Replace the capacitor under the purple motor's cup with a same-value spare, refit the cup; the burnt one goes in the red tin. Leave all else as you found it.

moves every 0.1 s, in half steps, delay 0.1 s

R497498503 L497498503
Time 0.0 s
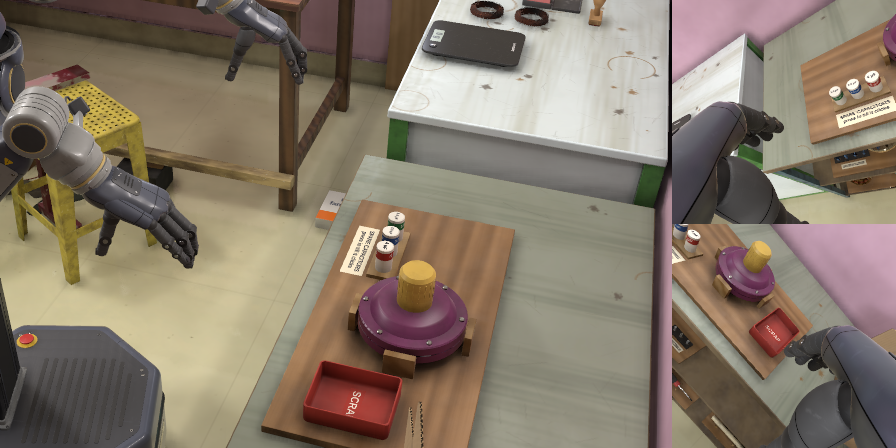C537 R444708509500600500600500504096t515488623i521606624m504606625r487607622l472604602e368715504 L477702621500600500400500496096t515512623i521394624m504394625r487393622l472396602e441668697

R497494503 L497494503
R499484501e501484499 L499484501e500486500
R499468501e500470500 L499470501e500470500
R496456502e503460500 L497458503e500460500
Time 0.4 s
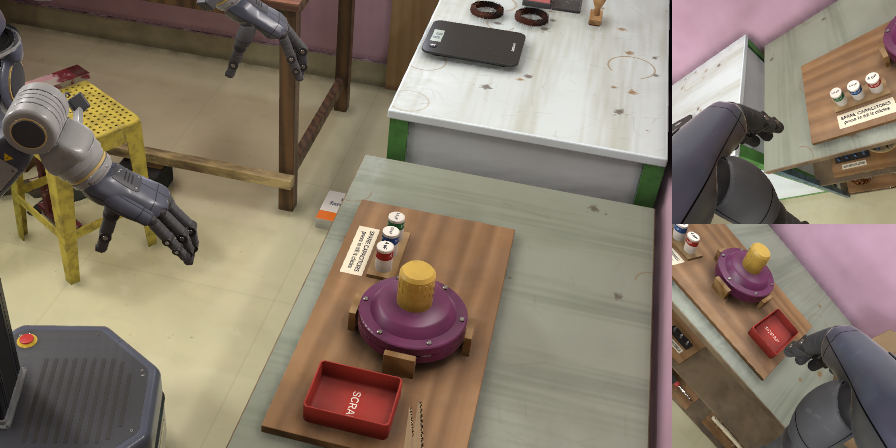C537 R444704509500600500600500504096t515488623i521606624m504606625r487607622l472604602e368711504 L477698621500600500400500496096t515512623i521394624m504394625r487393622l472396602e441665697

R496448502e506454497 L497448503e500458497
R497452503e503454497 L497452503e500458497
R497458503e500460500 L496460502e501460499
R499458501e501460501 L496458502e500460500
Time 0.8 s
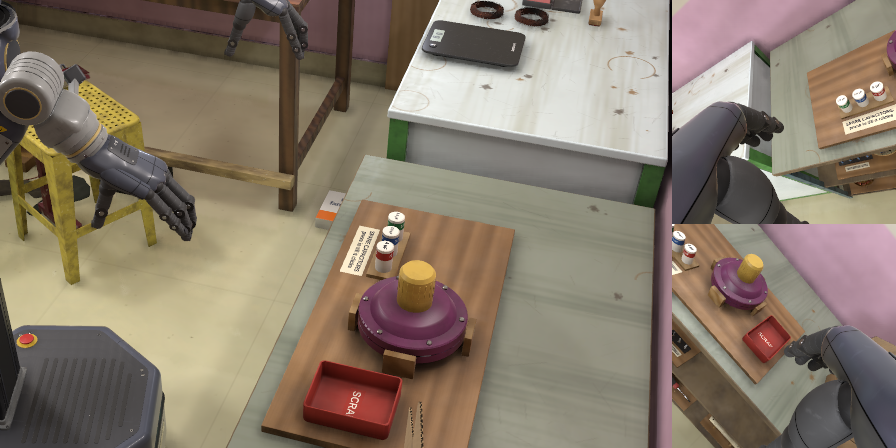C537 R444695509500600500600500504096t515488623i521606624m504606625r487607622l472604602e369703503 L477689621500600500400500496096t515512623i521394624m504394625r487393622l472396602e441657697

R499454501e503456500 L499456501e500458500
R497454503e501456499 L499456501e500458500
R497458503e500460500 L497458503e500460500
R497460503e500462500 L497460503e500462500
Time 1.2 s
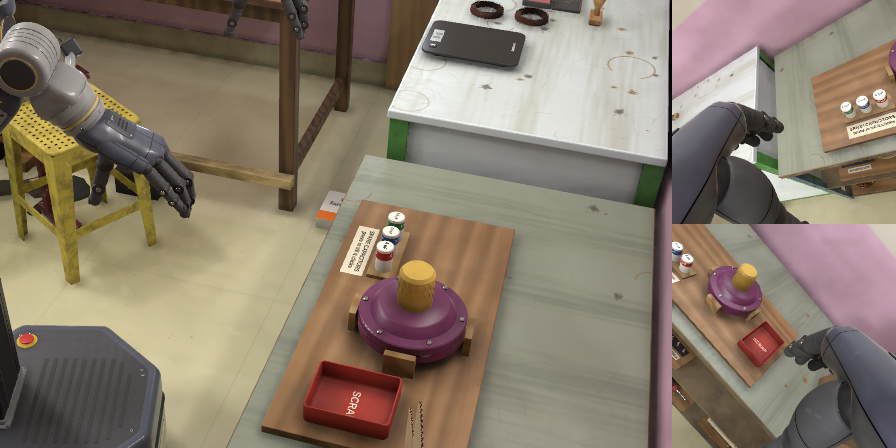C537 R444684509500600500600500504096t515488623i521606624m504606625r487607622l472604602e369692503 L477678621500600500400500496096t515512623i521394624m504394625r487393622l472396602e441646697

R499460501e500462500 L497462503e500462500
R499466501e499466504 L497468503e500464500
R497480503e497478506 L497480503e501474501
hold
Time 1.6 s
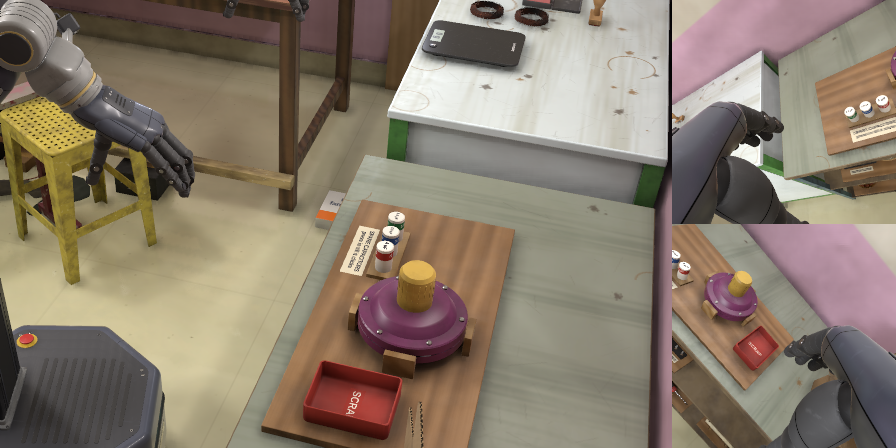C537 R444678509500600500600500504096t515488623i521606624m504606625r487607622l472604602e369685504 L477672621500600500400500496096t515512623i521394624m504394625r487393622l472396602e441639697

hold
hold
hold
hold
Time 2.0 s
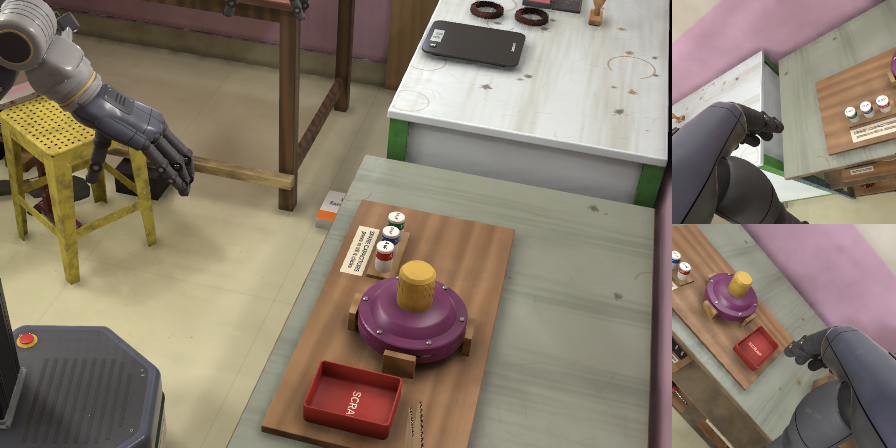C537 R444678509500600500600500504096t515488623i521606624m504606625r487607622l472604602e368685504 L477672621499600500400499496096t515512623i521394624m504394625r487393622l472396602e441638697

B502499499
B507494496
B515486492
B523479488
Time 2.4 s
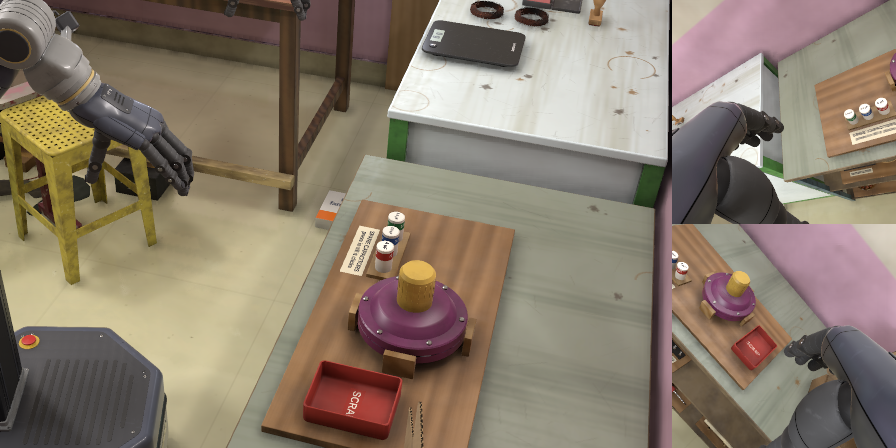C537 R444677507500600500600500503096t515488623i521606624m504606625r487607622l472604602e369685503 L478671620500600500400500497096t515512623i521394624m504394625r487393622l472396602e443638696

B531472484
R505504491 B537466480
B541462477
B544459475
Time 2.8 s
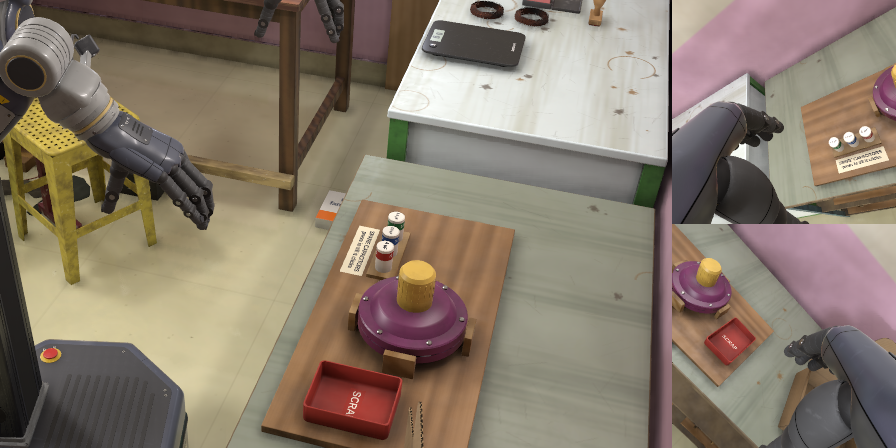C537 R454678489500600500600500498096t515488623i521606624m504606625r487607622l472604602e377685491 L493672599500600500400500502096t515512623i521394624m504394625r487393622l472396602e460638680

B547456474
B548456474
L497498500 B546457475
B544459476
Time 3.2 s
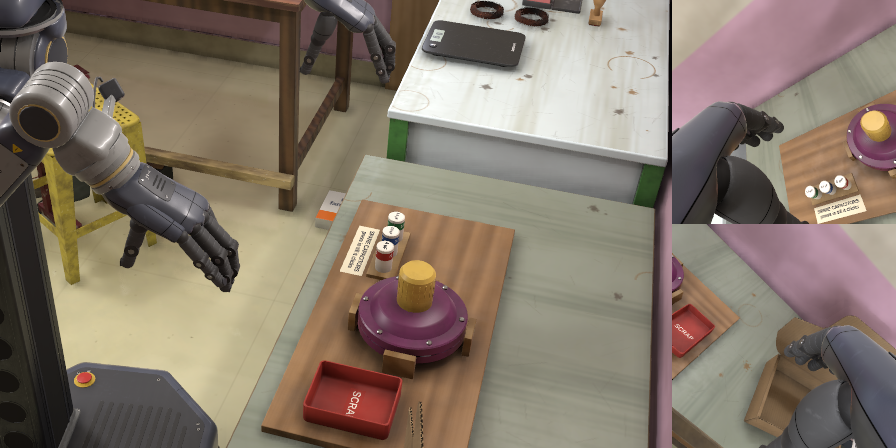C537 R464678462500600500600500490096t515488623i521606624m504606625r487607622l472604602e387685471 L512672569500600500400500510096t515512623i521394624m504394625r487393622l472396602e485638653

B541462478
B536467480
B529473484
B522480488
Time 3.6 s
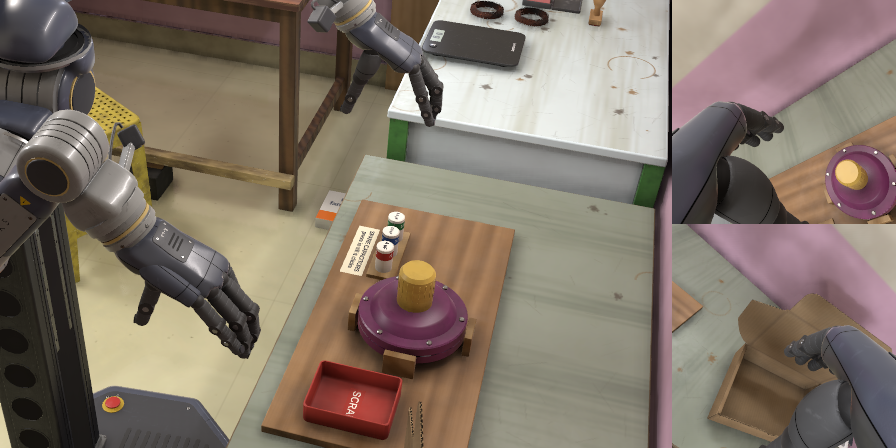C537 R471678438500600501599501483096t515488623i521606624m504606625r487607622l472604602e396685450 L527672541499600500401499517096t515512623i521394624m504394625r487393622l472396602e508638623

B514488492
B506495496
hold
hold
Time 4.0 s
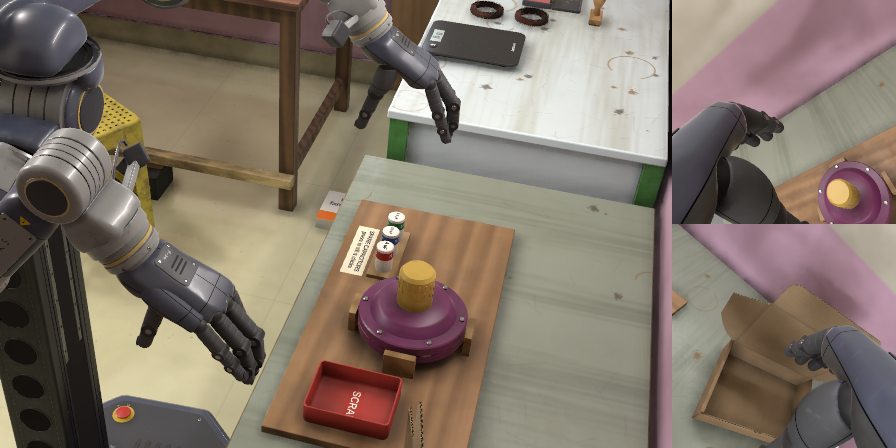C537 R472678433500600500598500482096t515488623i521606624m504606625r487607622l472604602e397685446 L530672536500600500402500518096t515512623i521394624m504394625r487393622l472396602e512638618

hold
hold
hold
hold
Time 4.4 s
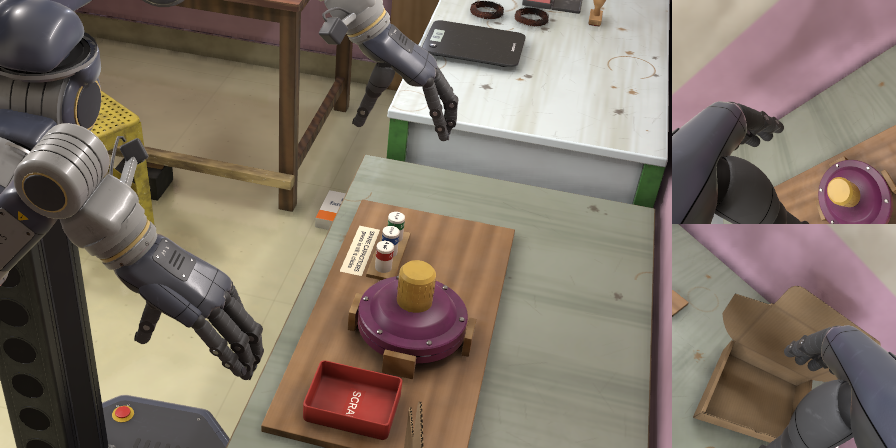C537 R472678433500600500598500482096t515488623i521606624m504606625r487607622l472604602e397685446 L530672536499600500402499518096t515512623i521394624m504394625r487393622l472396602e512638617

hold
hold
hold
hold
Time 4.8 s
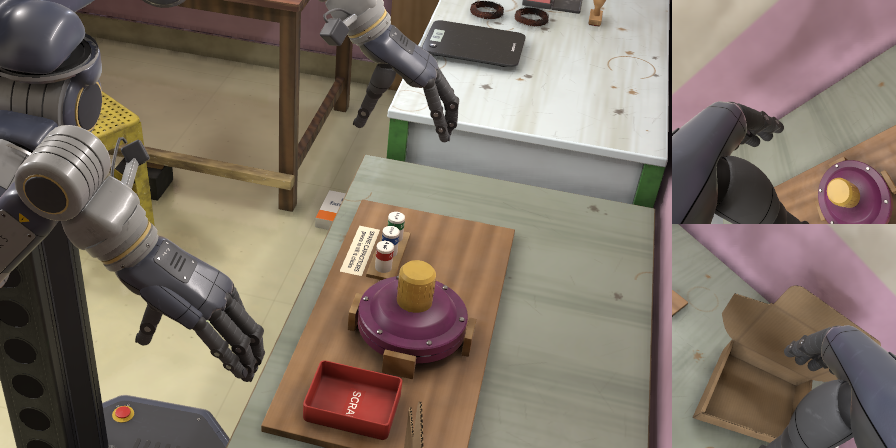C537 R472678434500600500598500482096t515488623i521606624m504606625r487607622l472604602e397685446 L529672536500600500402500518096t515512623i521394624m504394625r487393622l472396602e512638617

Rr500499500
Ri501500500m501500500r500482501l500495503
Ri502500500r501452490l503467506
Rm502500500r502437461l507440489
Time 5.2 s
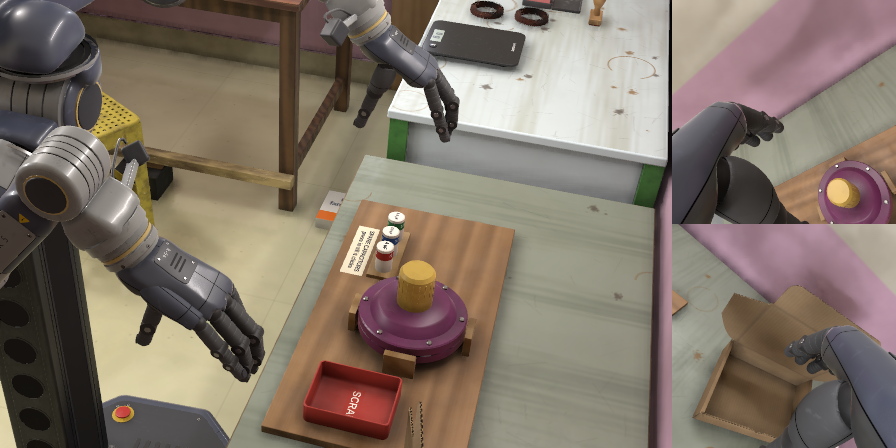C537 R472678433500600500598500482096t515488623i522605624m505606625r488586622l472596607e397685446 L530672536500600500402500518096t515512623i521394624m504394625r487393622l472396602e512638617

Ri502500500r502454449l507441461
Rr502480458l502468454
Rr501497482l501493468
Rl501501490
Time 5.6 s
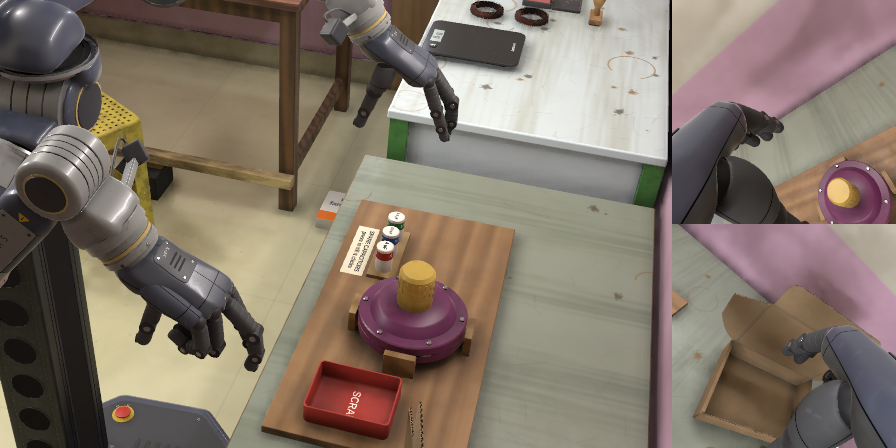C537 R472678433500600500598500482096t515488623i524605624m506606625r490540572l478538567e397685446 L529672536500600500402500518096t515512623i521394624m504394625r487393622l472396602e512638617

Rr500500495l501500495
hold
Rl500500498 L497500503503502500500
L500500503504506501500
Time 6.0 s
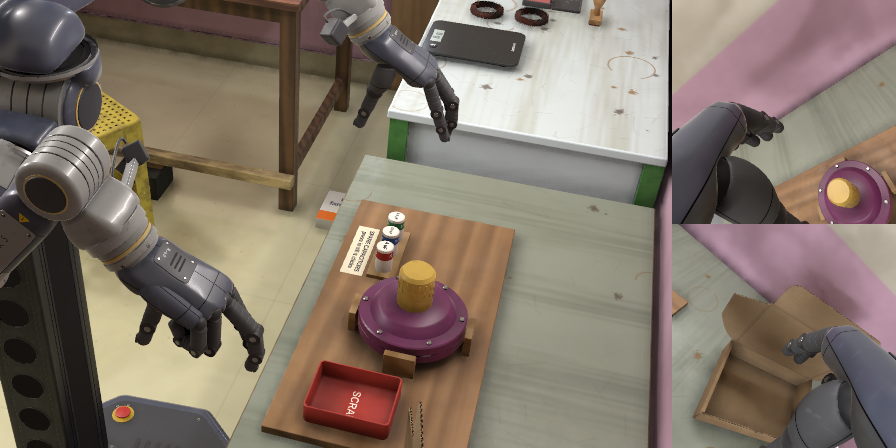C537 R472678433500600500598500482096t515488623i524605624m506606625r490540566l479539560e397685446 L529672536500600500402499519096t515512623i521394624m504394625r487393622l472396602e512638617

L501500501504510501500e501508496
L502502504507514501500
L502502504511516502500e502514491
L504502504514520502500e504520487
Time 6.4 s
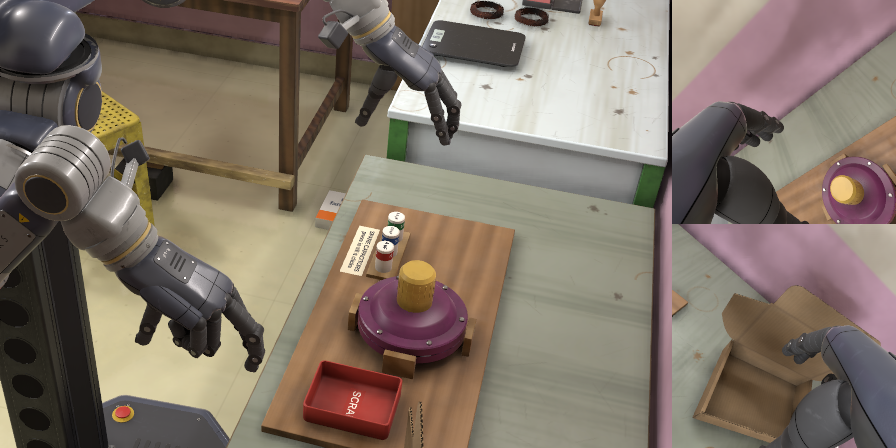C537 R472678433500600500598500482096t515488623i524605624m506606625r490540566l479539560e397685446 L530672536499600506404497527096t515512623i521394624m504394625r487393622l472396602e512639617

L504504504514524502500
L504506504516526504500e502520491
L507508507519528503500e502524486
L509508505519532503500e502526486
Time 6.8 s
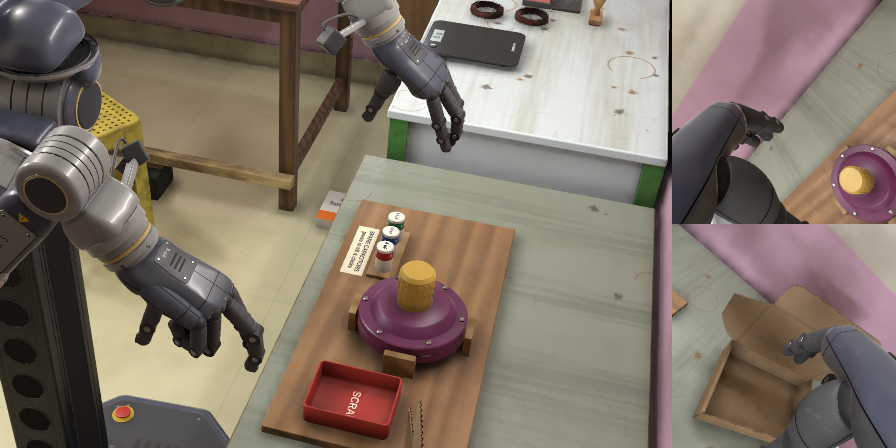C537 R472678433500600500598500482096t515488623i524605624m506606625r490540566l479539560e397685446 L532674537499598520412489546096t515512623i521394624m504394625r487393622l472396602e513644614

L510510507520536505500e501524487
L510512509523538505500e501524490
L512512511523542505500e502528486
L512516511521544506500e501526484
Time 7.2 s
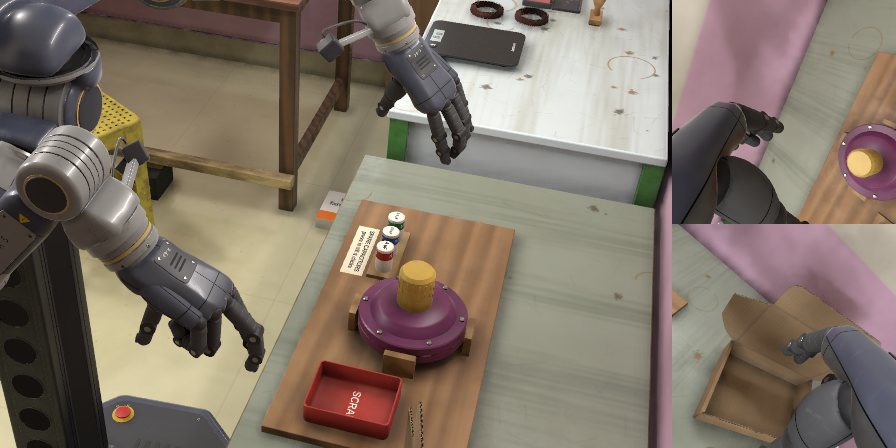C537 R472678433500600500598500482096t515488623i524605624m506606625r490540566l479539560e398685446 L535676539502594534426478564096t515512623i521394624m504394625r487393622l472396602e513648612

L512522511523546508500e499530483
L515522511522550509500e498532485
L516524512522552509500e496534483
L515528514522552509500e495534485
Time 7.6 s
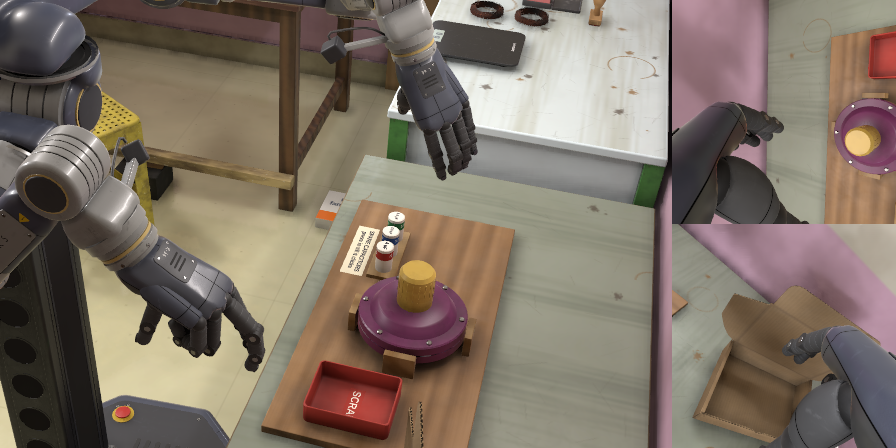C537 R472678433500600500598500482096t515488623i524605624m506606625r490540566l479539560e397685446 L538680541511588547456462581096t515512623i521394624m504394625r487393622l472396602e513655609

L513530512520554510500e495532482
L513532512517556511500e495530485
L512536511516558512500e494532483
L512538511515558514500e492532482
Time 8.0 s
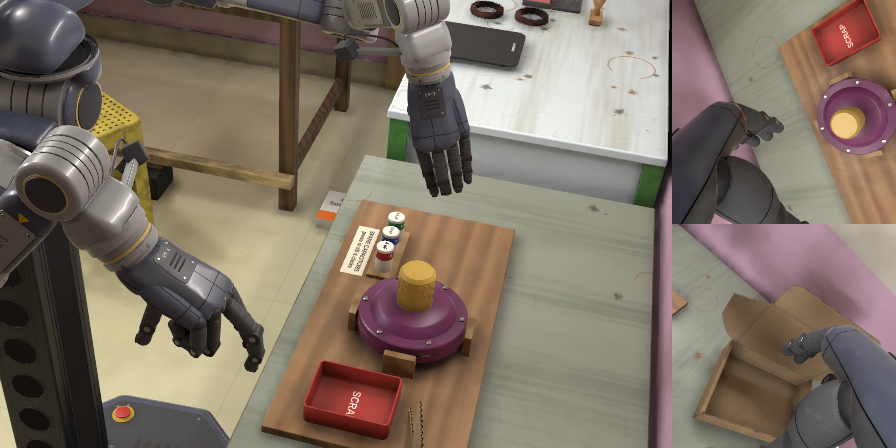C537 R472678433500600500598500482096t515488623i524605624m506606625r490540566l479539560e397685446 L543689543527581552500446584096t515512623i521394624m504394625r487393622l472396602e512664605

L512540511513558515500e491530483
L509544508511558515500e491530483
L507546507509558514500e489530485
L505546507506556514500e489528485
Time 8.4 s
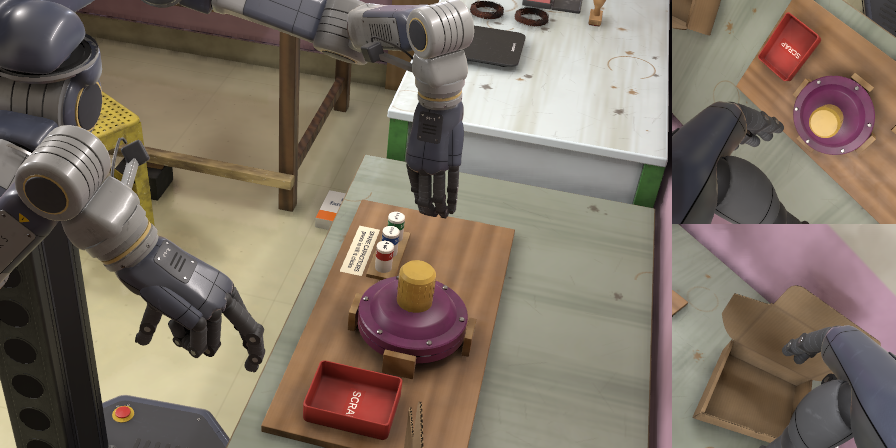C537 R472678433500600500598500482096t515488623i524605624m506606625r490540566l479539560e397685446 L546697544538581545537442573096t515512623i521394624m504394625r487393622l472396602e510669602

L500546506505554515500e489526485
L499546504502552515500e488526489
L499544504501550514500e490524488
L496544504501546514500e490520488
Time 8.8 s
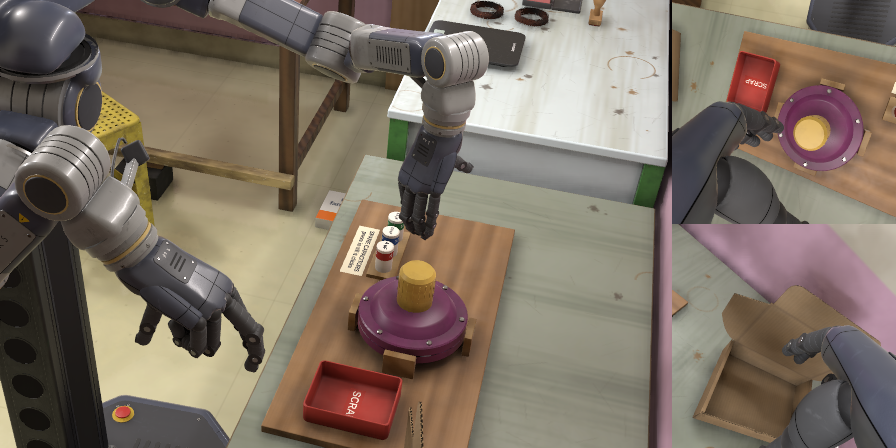C537 R472678433500600500598500482096t515488623i524605624m506606625r490540566l479539560e397685446 L546709544544585529572447546096t515512623i521394624m504394625r487393622l472396602e507677599

L492542503498544514500e490520488
L492540503496540513500e490520491
L489538503496536513500e491518492
L489532503496534513500e491514492
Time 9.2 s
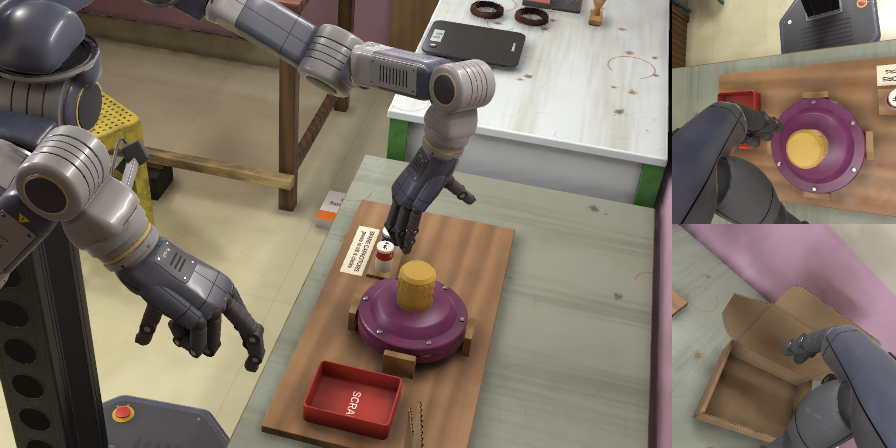C537 R472678433500600500598500482096t515488623i524605624m506606625r490540566l479539560e397685446 L545718544542589515586455524096t515512623i521394624m504394625r487393622l472396602e505680598

L490528502495530512500e491512492
L492526503495524509500e493510493
L492520503496520507500e494508495
L490516502497516506500
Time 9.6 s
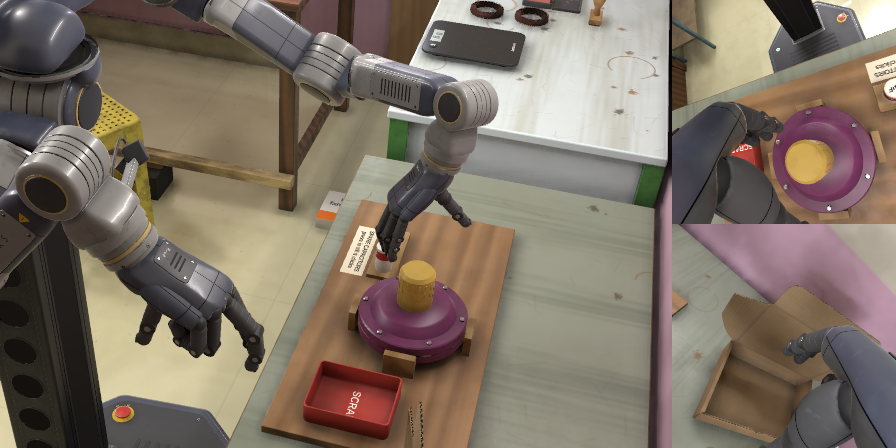C537 R472678433500600500598500482096t515488623i524605624m506606625r490540566l479539560e397685446 L543725544536593503593464505096t515512623i521394624m504394625r487393622l472396602e503684596

L493510502499510504500
L494506503499506501500
hold
hold
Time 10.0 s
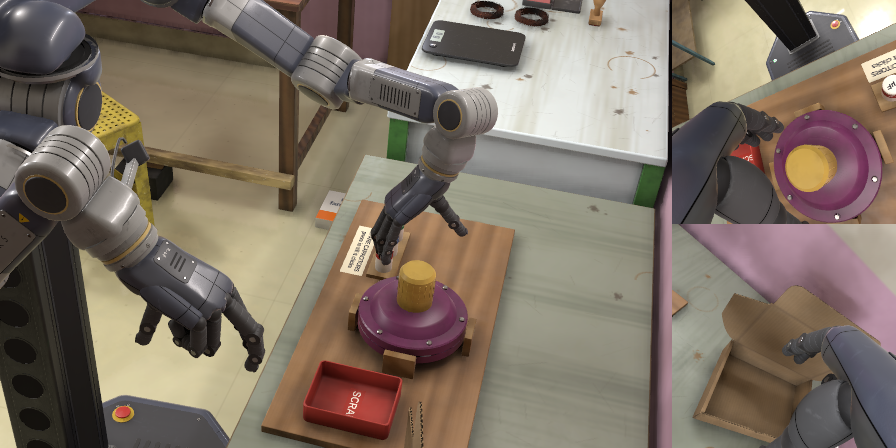C537 R472678433500600500598500482096t515488623i524605624m506606625r490540566l479539560e397685446 L542727544534594500594466500096t515512623i521394624m504394625r487393622l472396602e503685596

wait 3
L497496503
hold
hold
L497500503
hold
L497504503t500495501i500505501m500506500r500506500l500504502
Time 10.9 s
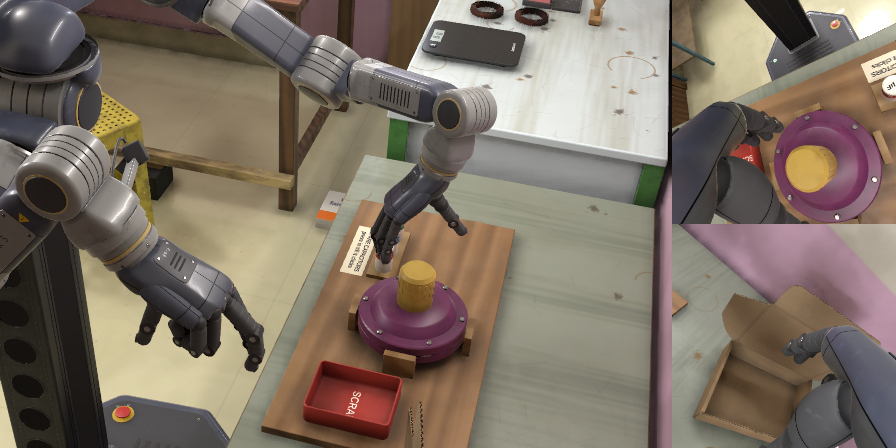C537 R472678433500600500598500482096t515488623i524605624m506606625r490540566l479539560e397685446 L542726544535594500594465500096t515512623i521394624m504394625r487393622l472396602e503685596

L494518503t500489501i500512501m500512500r500512500l500509505
L494536503t500489501i500513501m500512500r500512500
L494550503t500489500i500511500m500511500r500511500
L496556502t500492501i500503500m500502500r500506500l501505502
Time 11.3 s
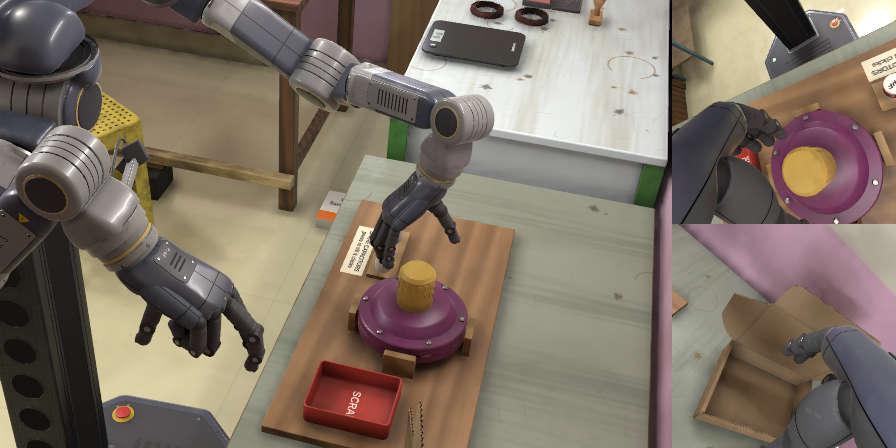C537 R472678433500600500598500482096t515488623i524605624m506606625r490540566l479539560e397685446 L541732544535594500594465500080t515501624i521407626m504405625r488405622l472404606e501688597

L496558502t500499500m500501500r500501500l501501501
L497552503t500492500i500503500m500502500r500501500l500503501
L497538503t501479499i500511500m500507500r500501500l500502501
L497522503t500501500i500500499m500501500
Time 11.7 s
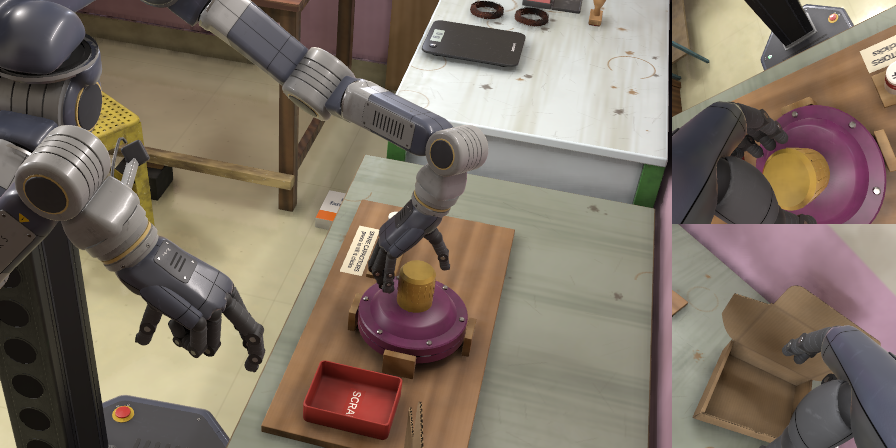C537 R472678433500600500598500482096t515488623i524605624m506606625r490540566l479539560e397685446 L541743544534594500594466500073t515496625i521409626m504408625r488408622l473407608e499691596

L497510503t500505500i500498500m500501500
Lt499508500i500495500
hold
Lt500501500
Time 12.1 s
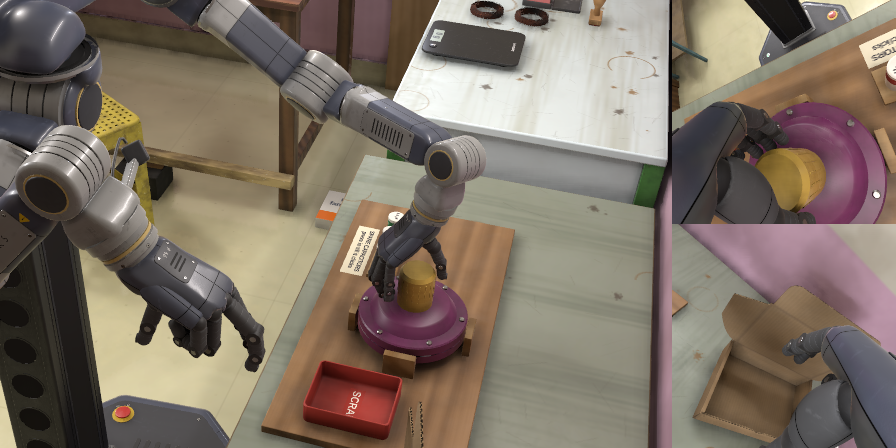C537 R472678433500600500598500482096t515488623i524605624m506606625r490540566l479539560e397685446 L541746544535594500594465500071t515497625i521410625m504411625r488410622l472409608e499692596

Lt500496500i500506500m500506500r500506500l500506501
Lt500490500i500512500m500512500r500512500l500512501
Lt500490500
L499498501500498500500t500495500i500505500m500505500r500505500l500503500
Lt500493500i500503500m500502500r500503500l500501500
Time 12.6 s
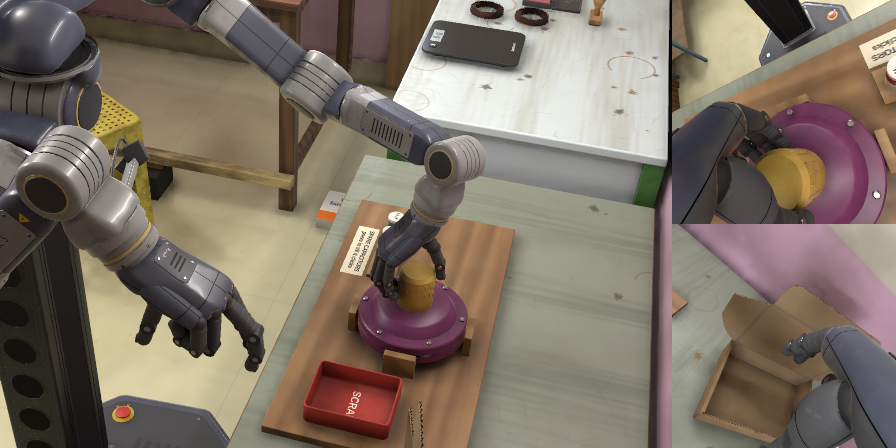C537 R472678433500600500598500482096t515488623i524605624m506606625r490540566l479539560e397685446 L541746544534594500594466500059t515492625i521418626m504418626r488420622l472419610e499692596

L500498503500498500500t501479498i499510499m500506499
L499500501500496500500t502466493i499517497m500510497
L499502501500486500500t503466493i499519497m500511497
L497504500500476500500t504465492i499522496m500515497r500503500l500504500
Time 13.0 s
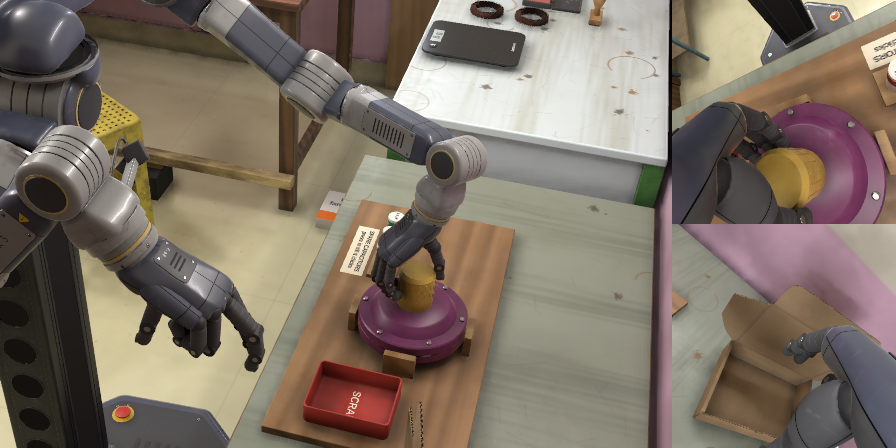C537 R472678433500600500598500482096t515488623i524605624m506606625r490540566l479539560e397685446 L541746544534594501594466502056t514489625i521418625m504417626r488422622l472420610e499691596

L496502499499466499500
L496502496498452496500r500503500
L497500494500434497500
L500500494500418497500
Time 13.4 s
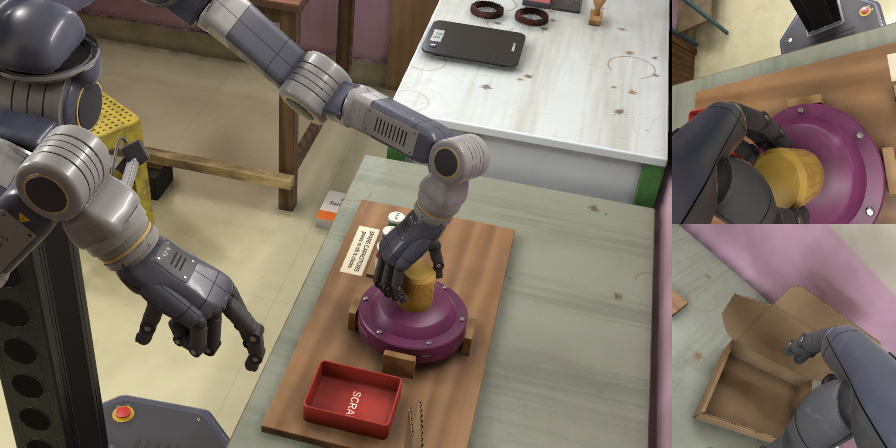C537 R472678434500600500598500482096t515488623i524605624m506606625r490540566l479539560e397685446 L541747544531594512589467531055t513488624i522419625m504418625r488425622l472424610e498693597

L500498494500400494500
L501496496501388496500
L506496497501384496500t502468493i499521496
L506496497501384496500
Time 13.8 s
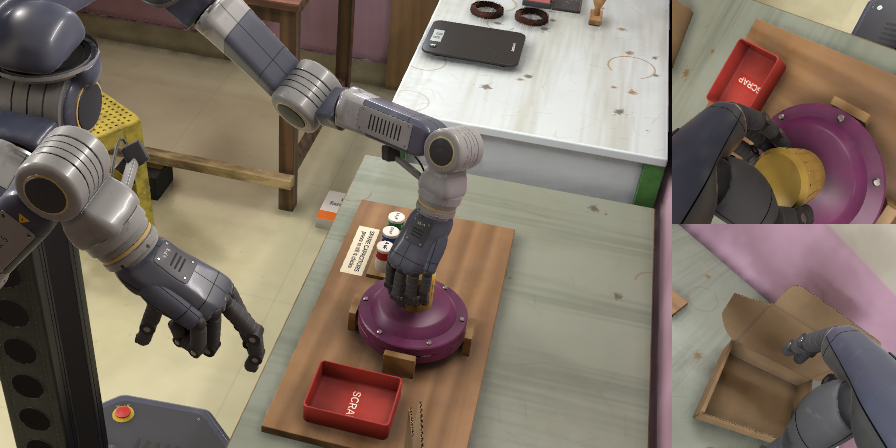C537 R472678433500600500598500482096t515488623i524605624m506606625r490540566l479539560e397685446 L541746543513594530543467584055t516488624i521419625m503418625r488425622l472424610e493701601

L506496500503386497500t501470494i499520497m501514497
L507498501504386498500t500471494
L507498504504386498500e479518502
L506496505503386500500t499471494
